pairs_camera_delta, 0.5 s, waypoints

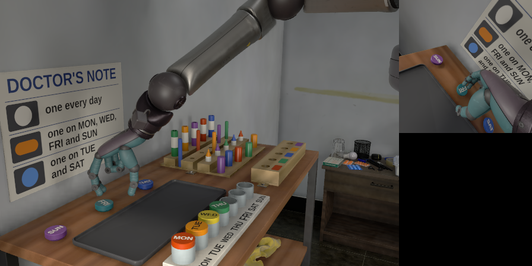R -176 119 811, 1 97 24, -99 -3 15, 51, tips 15 14 124, 24 80 125, 6 80 125, -10 41 66, -21 39 60. Base. Camera 362, 0 -97 -24

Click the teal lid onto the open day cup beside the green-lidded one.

position x=-30 y=+29 z=+18 rotation rx=+0.1 ry=+0.5 rz=+0.6 grip=+1 thumb thumb_x=+0 thumb_y=+0 thumb_z=+0 index index_x=+0 index_y=+0 index_z=+0 middle middle_x=+0 middle_y=+0 middle_z=+0 ring ring_x=+0 ring_y=-1 ring_z=+0 little little_x=+0 little_y=+0 little_z=-1 | base forward=+0 left=+0 turn_left=+0.0
